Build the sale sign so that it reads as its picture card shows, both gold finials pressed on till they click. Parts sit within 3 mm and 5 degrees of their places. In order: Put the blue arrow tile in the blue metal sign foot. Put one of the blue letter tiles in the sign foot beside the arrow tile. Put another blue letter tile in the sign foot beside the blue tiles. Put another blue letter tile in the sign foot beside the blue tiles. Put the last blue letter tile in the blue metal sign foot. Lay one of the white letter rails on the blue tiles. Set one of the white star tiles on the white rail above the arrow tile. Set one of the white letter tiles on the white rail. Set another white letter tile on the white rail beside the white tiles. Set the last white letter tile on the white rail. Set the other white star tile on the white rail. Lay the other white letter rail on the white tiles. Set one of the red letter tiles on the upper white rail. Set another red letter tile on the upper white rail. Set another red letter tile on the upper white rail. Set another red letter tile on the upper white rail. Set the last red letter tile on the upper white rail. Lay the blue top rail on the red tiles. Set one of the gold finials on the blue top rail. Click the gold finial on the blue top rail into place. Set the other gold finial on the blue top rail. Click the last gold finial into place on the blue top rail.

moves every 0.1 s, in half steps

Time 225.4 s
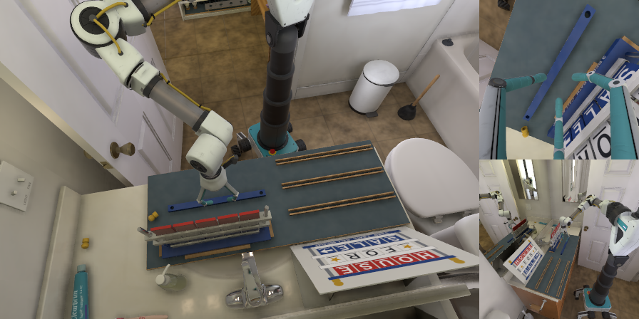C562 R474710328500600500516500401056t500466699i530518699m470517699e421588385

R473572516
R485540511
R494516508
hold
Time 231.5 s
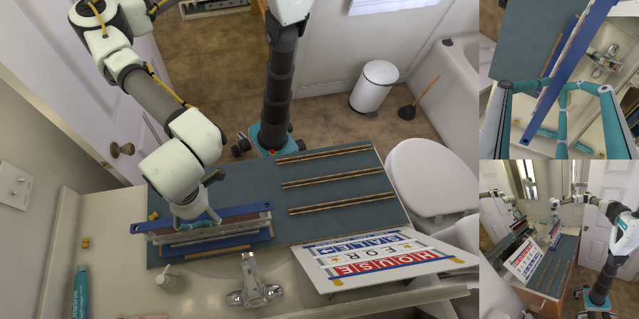C562 R471661295499600501512501401015t500481698i504511695m498511696e429580377

R502512504
R500510506
R502506504
hold
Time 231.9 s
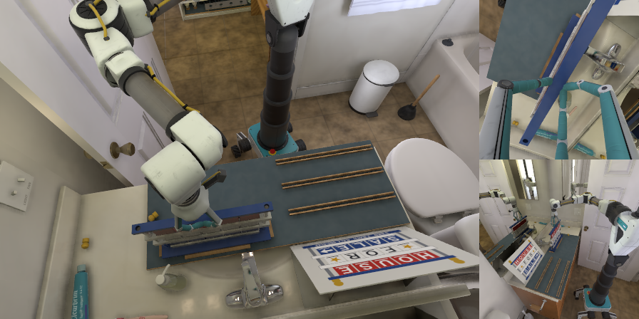C562 R471663295499600501512501401015t500481698i504511695m498511696e429581376

hold
hold
R502506504
R502514504
R502520504
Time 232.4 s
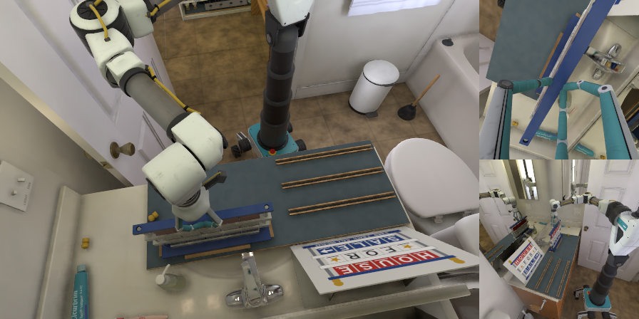C562 R471665295499600501512501401015t500481698i504511695m498511696e429581376

R500520503
R500514503
hold
hold
